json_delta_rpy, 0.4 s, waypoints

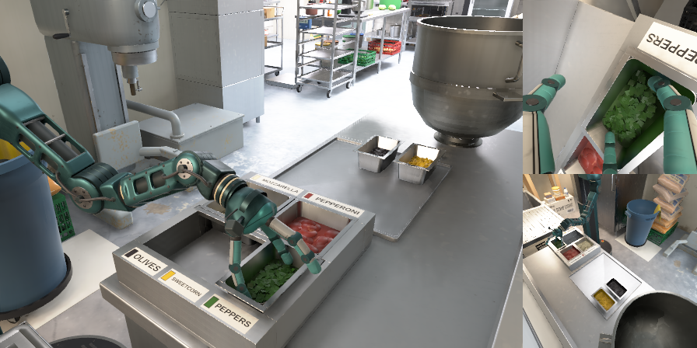R 237 -676 968, 0 -58 -82, 0 82 -58, 135, tips 0 -80 152, 63 37 156, -64 37 157. Base. Camera -214 -988 1446, 70 55 -46, 61 -79 -1

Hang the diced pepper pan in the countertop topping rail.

{"arm": {"position": {"x": 0.3, "y": 1.2, "z": -15.4}, "rotation": {"roll": 0.1, "pitch": 0.0, "yaw": 0.0}, "grip": 1.00, "index": {"index_x": 29.3, "index_y": 17.2, "index_z": -15.8}, "middle": {"middle_x": -28.7, "middle_y": 16.8, "middle_z": -15.3}}, "base": {"forward": -0.2, "left": 0.0, "turn_left": 0.0}}
